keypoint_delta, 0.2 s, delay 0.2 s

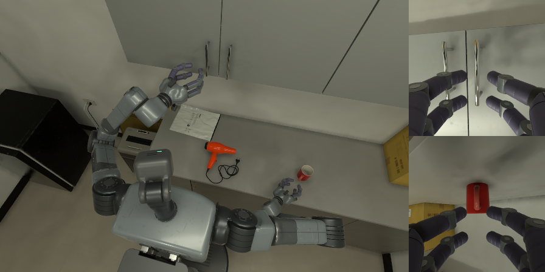R 528 1380 491, 70 36 61, -66 0 75, 29, tips 22 -24 175, 22 24 176, -22 24 176, -22 -24 176. L -51 654 707, 55 8 83, -83 -3 56, 30, tips 22 24 176, 22 -25 176, -22 -25 176, -22 25 176. Camera 2297, -1 85 53, 100 2 0

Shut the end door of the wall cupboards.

done
